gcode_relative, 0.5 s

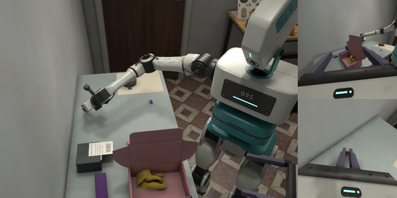R 341 -782 44, -4 -67 -74, -100 6 0, 14. L 409 129 318, 27 -96 -12, -96 -27 6, 128. Base. Camera 989 148 1085, -60 -44 -67, -60 80 0

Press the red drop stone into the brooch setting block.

T1 G91 G1 X-5.7 Y0.8 Z55.8 A-0.1 B-0.1 C0.5 S0.0
